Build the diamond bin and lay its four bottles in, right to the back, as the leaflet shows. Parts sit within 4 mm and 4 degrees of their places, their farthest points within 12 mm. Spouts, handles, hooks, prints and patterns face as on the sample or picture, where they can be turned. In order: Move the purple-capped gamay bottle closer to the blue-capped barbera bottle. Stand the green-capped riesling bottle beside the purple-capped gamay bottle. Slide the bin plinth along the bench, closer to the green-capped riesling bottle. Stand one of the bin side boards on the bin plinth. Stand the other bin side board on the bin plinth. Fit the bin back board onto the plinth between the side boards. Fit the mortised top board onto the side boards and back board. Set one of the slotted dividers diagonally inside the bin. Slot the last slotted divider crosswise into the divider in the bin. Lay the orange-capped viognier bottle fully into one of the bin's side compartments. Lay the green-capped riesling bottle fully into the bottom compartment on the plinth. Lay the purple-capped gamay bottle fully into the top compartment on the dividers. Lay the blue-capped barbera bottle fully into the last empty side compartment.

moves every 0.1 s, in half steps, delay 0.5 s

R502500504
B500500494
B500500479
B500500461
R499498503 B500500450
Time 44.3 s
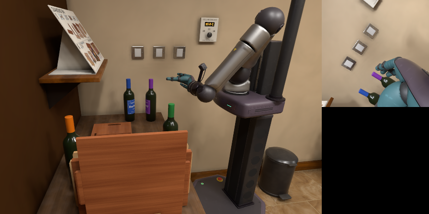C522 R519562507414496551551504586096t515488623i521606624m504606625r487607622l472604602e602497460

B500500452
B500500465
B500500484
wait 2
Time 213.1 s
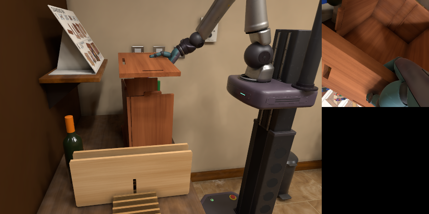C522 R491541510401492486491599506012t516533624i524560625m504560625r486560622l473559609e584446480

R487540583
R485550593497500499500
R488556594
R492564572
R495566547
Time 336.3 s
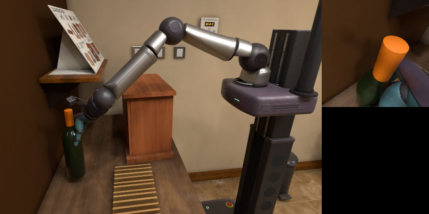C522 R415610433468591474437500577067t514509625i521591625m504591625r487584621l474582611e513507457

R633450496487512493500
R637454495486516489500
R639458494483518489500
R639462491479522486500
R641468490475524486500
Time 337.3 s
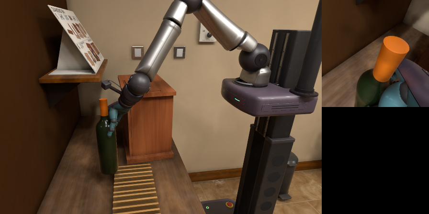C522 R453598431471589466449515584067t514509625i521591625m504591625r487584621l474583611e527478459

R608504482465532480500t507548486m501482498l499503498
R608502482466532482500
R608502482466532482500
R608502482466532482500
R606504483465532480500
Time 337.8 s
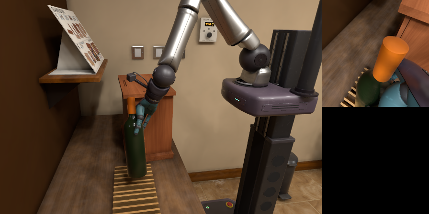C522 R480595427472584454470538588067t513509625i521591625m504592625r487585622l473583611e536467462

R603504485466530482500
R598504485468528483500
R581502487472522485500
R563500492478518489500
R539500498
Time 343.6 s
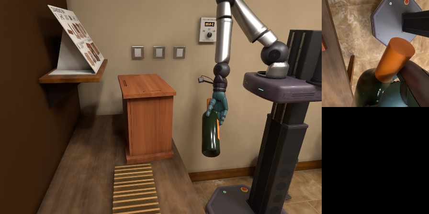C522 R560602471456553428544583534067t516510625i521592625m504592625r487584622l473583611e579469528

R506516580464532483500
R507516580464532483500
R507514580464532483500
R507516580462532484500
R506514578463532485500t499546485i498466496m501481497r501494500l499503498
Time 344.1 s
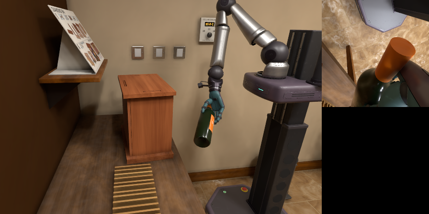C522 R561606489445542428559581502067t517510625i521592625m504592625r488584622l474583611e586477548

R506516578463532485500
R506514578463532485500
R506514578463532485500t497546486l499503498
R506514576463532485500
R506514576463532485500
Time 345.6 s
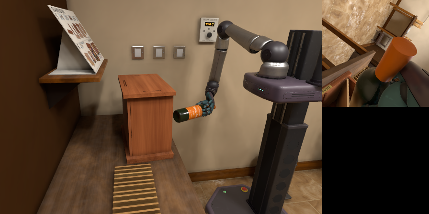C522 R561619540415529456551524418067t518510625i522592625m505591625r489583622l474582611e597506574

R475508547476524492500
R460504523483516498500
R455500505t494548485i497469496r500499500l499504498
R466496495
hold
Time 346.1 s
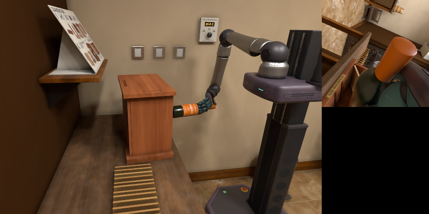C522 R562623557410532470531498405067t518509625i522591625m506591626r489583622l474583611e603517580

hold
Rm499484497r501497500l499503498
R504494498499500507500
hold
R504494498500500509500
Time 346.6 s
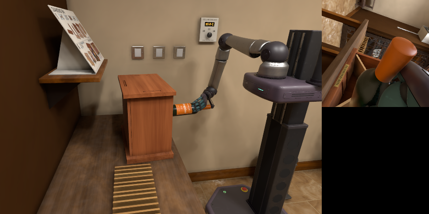C522 R554625561409534475522488403067t517508625i522590625m506590626r489583622l474583611e603523581

hold
hold
hold
R487490493502498504500
R471488488505498504500
R448486482505498504500
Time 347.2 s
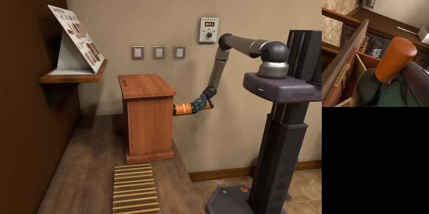C522 R553625561409533475522489403067t517508625i522590625m505590626r489583622l474582611e603523580

R434488478
R423490477502500504500
R416494476
R412496478
R412496478
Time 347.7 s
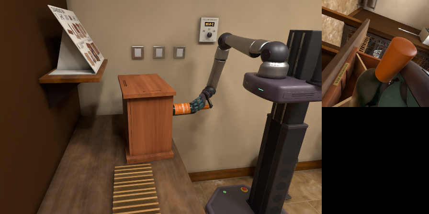C522 R551624560409533475523491403067t517508625i522590625m505590626r489583622l474582611e602522580

R412496478
R414496477t494549485m500484497r500498500l499503498
R418498477
R425498480
R436502486
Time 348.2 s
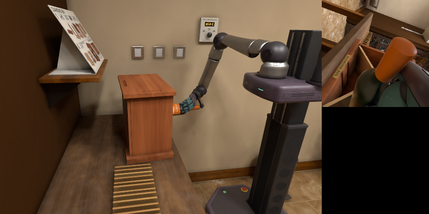C522 R533624556409534475524492403067t517508625i522590625m505590626r489583622l474582611e594522576

R447506494t495548485r501496500l499504498
R462512497
R473512500
R486514503
R494512505
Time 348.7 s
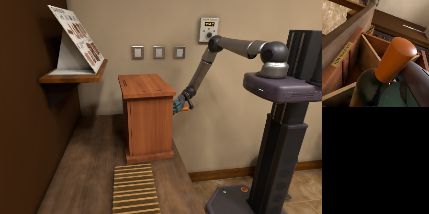C522 R515625551409534475524492403067t516508624i522590625m506590626r489583622l474582611e586526571

R499508503
hold
hold
hold
R504494498498500505500t499548486i497470497r500495499l499503498
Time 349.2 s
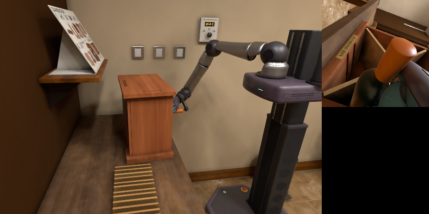C522 R508628552409533475523492403067t515508624i522590625m505590626r489583622l474583611e582532569

hold
hold
hold
hold
Rt500548486l499504498
hold
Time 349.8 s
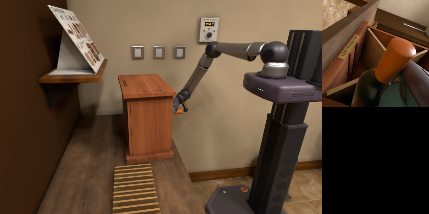C522 R507629552409533475524492403067t513508624i522590625m505591625r489584622l474583611e582534569

hold
Rt500547487i497471497m500484498r501496500
R502498499500500500500t499523497i498486500m500492499r500498500l499503499
Rt500499500i500501500m500501500r500501500l500501500
Rt500498500i500502500m500502500r500502500l500502499
Rt499496499i500504500m500504500r500505500l500505499
Rt499485498i499510500m500511500r500511500l499512496
Rt500482499i499512499m499514500r499515500l498517494
Rt501489500i499506500m499509500l498513495
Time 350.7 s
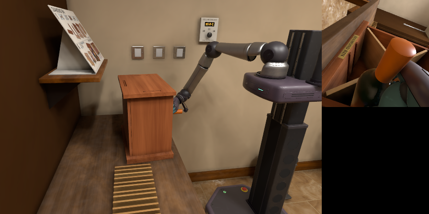C522 R507629552409533475524492403068t514508624i522590625m505591625r489584621l474582611e582534569

R504500498t501499501m499500500
R503500496504500500500t501504501i499496501m499495500l499503499
R501502497512500498500
R500500496524500499500t500502500
R501498493533500499500
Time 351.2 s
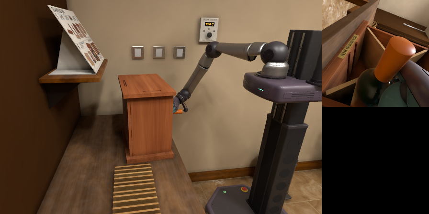C522 R507629552409532475523492403096t514490623i522603625m505604626r488598622l473595607e582534569

R503496492541500501500
R503496492546500501500
R503496494548500502500
R503498494547500505500
R503498494547500507500
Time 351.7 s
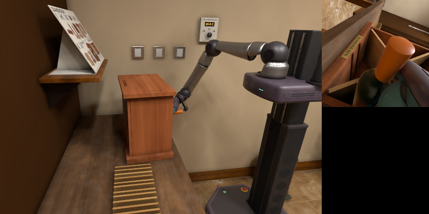C522 R507630552409535478523500403092t515493624i521600626m504601626r488601622l472599605e581532568

R503500496546500510500
R503498496539500509500
R504500498531500507500
R503498496518500504500
R503498496510500502500
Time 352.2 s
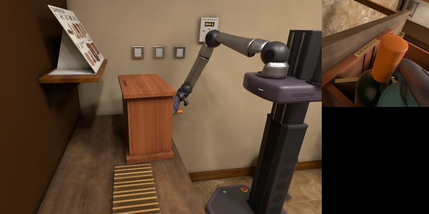C522 R507630551408539491523532408092t515493624i521600626m504600626r488601622l472599605e579518565

hold
R502498499t500502501r500499500l500499501
Rt500506501i500496500m500496500r500495500l500495502
Rt500506500l500496502
Rt500503500m500496500r500495500l500498501
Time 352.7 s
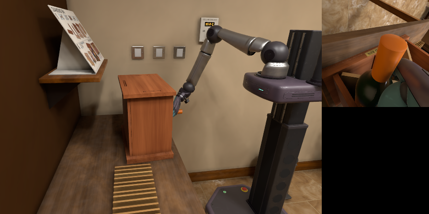C522 R507630551406535499521554418092t515493624i521600626m504601626r488601622l472599605e580512565

Rt500502500i500497500m500496500r500495500l500492502
Rt500503500i500497500m500496500r500495500l500496501
Ri500497500m500496500r500495500l500496501
Ri500497500m500496500r500495500l500493500
Rt500503500i500497500m500495500r500495500
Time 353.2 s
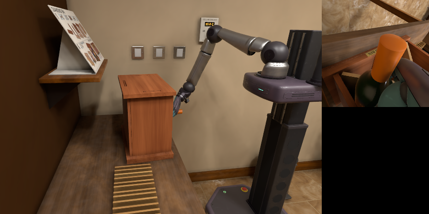C522 R507630551406535500521554419082t515499625i521596626m504597626r488596622l472595607e580512565

Ri500497500m500495500r500495500l500494500
Rt500498500i500497500m500495500r500495500l500494500
Ri500497500m500500499r500495500l500494500
Ri500497500r500495500l500494500
Rt500498500i500501500m500501500r500495500l500494500
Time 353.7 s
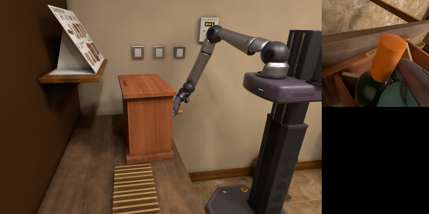C522 R507630551406535500521554419075t515502625i521592626m504591626r488588621l473585609e580512565

Rt500518500i500492500m500494500r500502500l500510500
Rt502538496i500482499m500489499
Rt503550490i500475497m500486498l500510500
Rt503547490i499474497m500485497r500499500
Rt503547489i499472496m501483497r500493500l500498500
R503496496496500500500m501482497
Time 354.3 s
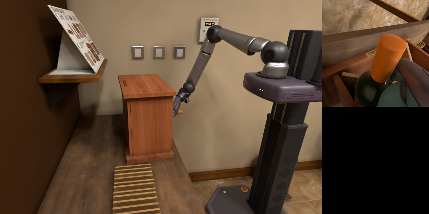C522 R507630551406535500521554419074t515500625i521589626m504589625r488581622l473574609e580512565

R504492495490500498500
R503488496480500497500
R503486496471500492500
R503486496461500491500r500497499
R504488498457500491500
R503492501454500490500
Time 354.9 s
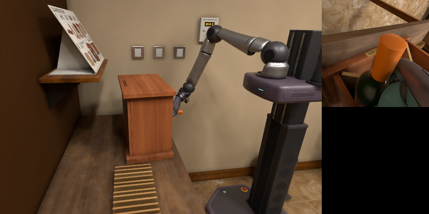C522 R507630551406535499521553418067t515506625i521587626m504588625r488582622l473584609e580512565

R501494502454500490500
R501496502456500489500
R503496501456500489500i498471496r501498500
R503496501456500489500
R504498503456500489500
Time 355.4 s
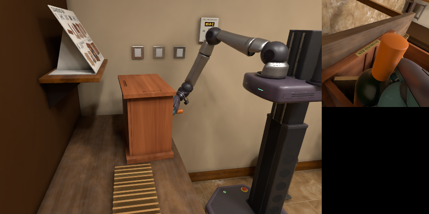C522 R507629550408539491523532408067t517506625i522588626m505588625r487581621l473584609e579515565

R503498501460500492500
R503498501465500493500
R501502502475500495500
R502508504t500547489
R502510504
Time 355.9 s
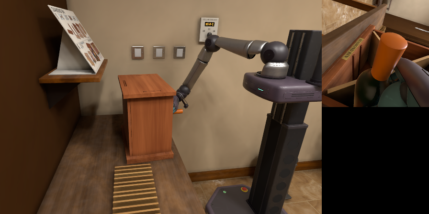C522 R507629551412542478524500403067t517506625i522588626m505588625r488581621l473584609e579525567

R501508502497502499500
Rt502547489r501496500
hold
hold
R503502501501500502500t504547489r501494500
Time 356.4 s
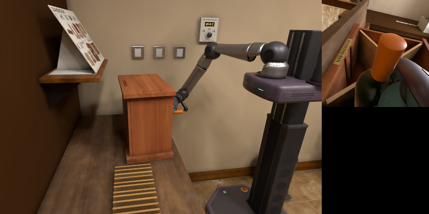C522 R507630551414540469524479405067t515506625i522588626m504588625r488581621l473584609e580536567

R503498501500500504500t503536494i499478498m500486498r501496500
Rt501513500i499493500m500495500r500499500
Rt500499500i500501500m500501500r500501500l500501500
Rt499497500i500503500m500503500r500504500l500503500
Rt499495500i500505500m500505500r500506500l500505500
Rt500489499i500510500m500510500r501514500l500514496
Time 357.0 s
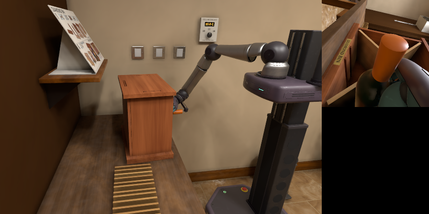C522 R507630551414540469524478405067t514506625i521588626m504588625r487582621l473584609e581538567

R504498498t501492500i499509500r500514500
Rt501496500i500504500m500504500
R506498499i500499500
R520498503i500498500r500501500
R540496508t500503500i500497500m500497500r500497500l500498501
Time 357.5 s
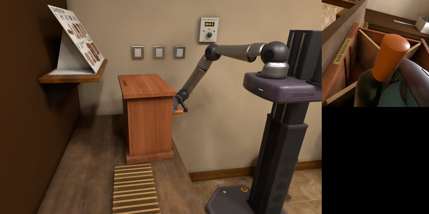C522 R507630551413538469524478405075t514502625i522592625m504592625r487585622l473587609e581538568

R565496513501500502500t501511502i500495501
R586498518500500504500t500503500i500496500m500496500r500496500
R599500521499502507500t500501499i500497500m500495500r500495500l500496502
R604502523497502508500t500504499i500493500m500495500r500495500
R606502522497502511500t500501499i500497500m500495500r500495500l500496502
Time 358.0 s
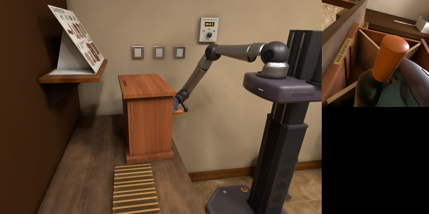C522 R508630552413538469524478405089t515495625i521598626m504599625r487599622l473599605e581538568

R605502525497502511500t500508500i500492500m500495500r500495500l500496502
R597508531497502513500t500503500i500498500m500495500r500495500l500496501
R581516539496504513500t500504500i500498500m500495500r500495500l500496501
R547524548497504515500t500503500i500498500m500495500r500496500l499496500
R514528549496504513500t500503500r500497500l499499499
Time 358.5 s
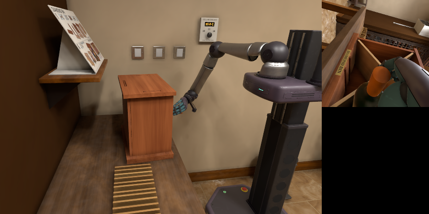C522 R525630556412535470524479405076t515501625i521592626m504593625r487592622l473595607e590534574

R485522532498502510500t500503500l499501499
R468512512t500504500m500498500l499502498
R457502495t501516498i500493499m500495499
R451500487t500504500i500499500m500499500
R439498487t500496500m500501501
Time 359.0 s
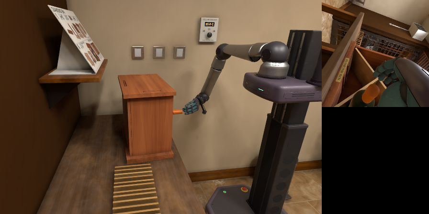C522 R543632563408526471524479405063t515508625i521586626m504585625r487585622l474585610e601539580

R434498485l500501500
R441498486
R452498486m499501502
hold
R478498493
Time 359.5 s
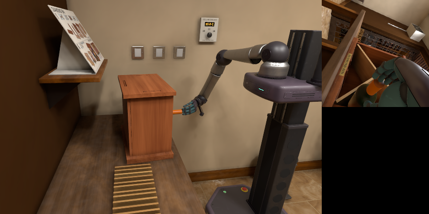C522 R539635567407522471525479406047t516519624i521580625m504582624r488583621l473585609e601547578

hold
Rm498501503
hold
hold
R487498496m499502502
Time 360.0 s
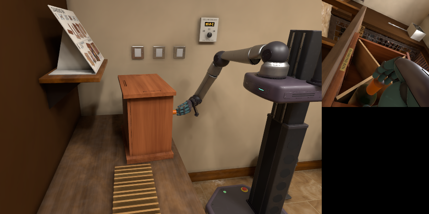C522 R530635565407522470525479406057t515511624i521583626m505583624r487584622l473586609e597548576

R485498497
hold
hold
hold
R504494495t500499500i500501499m499503501r500501500l500501500
R521488493499504498500t500494500i500506500m498509501r500506500l500506499
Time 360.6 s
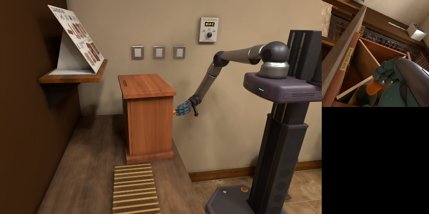C522 R530635564407522470525479406057t515511624i521583626m504582626r487584622l473586609e596548576

R536478482499502494500m498510501
R547472469500500491500t500495500m500507499r500505500
R543470466502498490500t500496500i500504500r500504500l500503499
R534474469503498492500t500497500m502500499
R518484479
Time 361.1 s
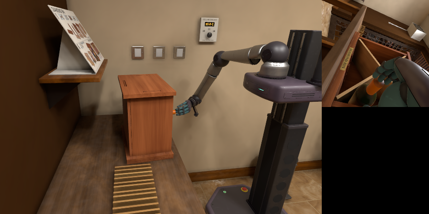C522 R530634564407522471525479406059t515510624i521584625m504584626r487584622l473587609e596548576

R510492488
R504498495499500498500
hold
hold
hold
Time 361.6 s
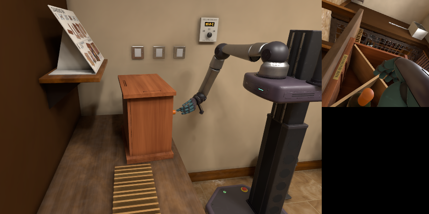C522 R537629559408527471524478405074t515503625i521592626m504592626r487592622l473593607e598537578

hold
R501498497
R500498496
hold
hold
R501500497
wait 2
